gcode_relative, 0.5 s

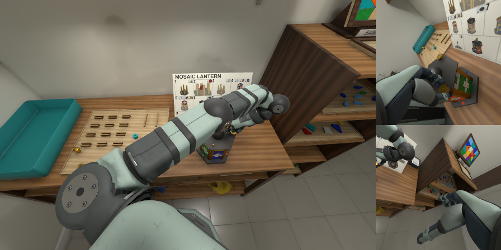R 404 -253 422, 1 0 -100, 100 0 1, 81, tips 13 -10 103, 18 89 104, 3 90 105, -11 90 102. L 525 64 171, -2 1 -100, 51 -86 -2, 22, tips 12 -22 104, 20 -55 105, 5 -57 106, -9 -37 47. Base. Head 33 53. Camera 117 38 684, 51 33 -80, 55 -84 0

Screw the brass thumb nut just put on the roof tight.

T2 G91 G1 X-3.5 Y0.6 Z7.2 A-0.2 B-0.1 C49.1 S34.3
T2 M100 (thumb) 0.1 5.8 0.1
T2 M100 (index) 0.0 -6.8 0.0
T2 M100 (middle) 1.0 -5.6 -0.3
T2 M100 (ring) 0.7 2.6 7.1
